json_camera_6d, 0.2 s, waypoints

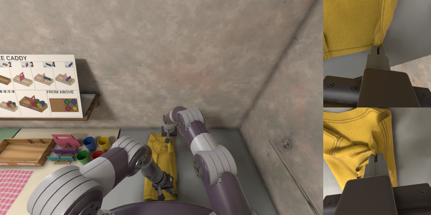R 46 211 945, 0 67 74, 100 -2 1, 4. L 52 436 745, 47 72 51, 88 -34 -33, 2. Base. Camera 1667, 0 -72 -70
{"right": {"position": [0.046, 0.211, 0.945], "rotation": [-0.019, -0.738, 0.675, 1.000, -0.017, 0.009], "gripper": 0.004}, "left": {"position": [0.052, 0.436, 0.745], "rotation": [0.070, -0.600, 0.797, 0.881, -0.338, -0.332], "gripper": 0.002}, "base": [0.000, 0.000, 0.000]}

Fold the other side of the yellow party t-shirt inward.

{"right": {"position": [0.006, 0.218, 0.951], "rotation": [0.000, -0.729, 0.684, 1.000, -0.004, -0.004], "gripper": 0.002}, "left": {"position": [0.027, 0.440, 0.748], "rotation": [0.081, -0.605, 0.792, 0.830, -0.399, -0.390], "gripper": 0.001}, "base": [0.000, 0.000, 0.000]}
